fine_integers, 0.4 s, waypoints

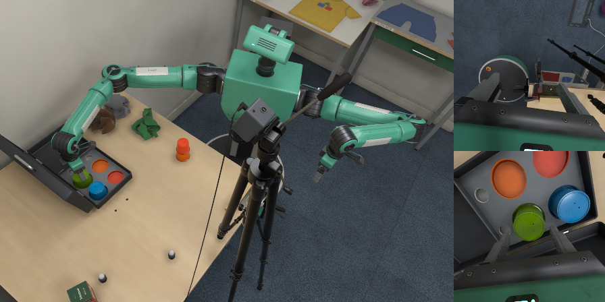R 582 -670 100, -1 0 -100, 61 79 0, 75. L 408 318 291, -1 0 -100, 89 -46 0, 110. Base. Camera 1243 -15 1418, -58 -4 -81, -22 97 11
58205,-66954,9985,-10071,-29679,20,7523,40834,31765,29093,26841,16314,-107,11000,0,0,0

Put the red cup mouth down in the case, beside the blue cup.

51033,-55297,14738,-12687,-28700,112,7523,40822,31774,29092,26841,16313,-108,11000,6,3,0
